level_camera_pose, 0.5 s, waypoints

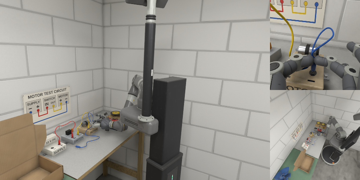R -346 619 1437, -93 6 36, 36 -4 93, 0, tips 0 -14 159, 30 82 178, 0 8 161, -30 80 179. Base. Camera 1561, 1 22 98, 100 -3 0
R413655609407506536536496593000t500500500i500500500m500500500r500500500 B500500500

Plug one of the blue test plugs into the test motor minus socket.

R413657609407506536536496593000t500511494m500485490
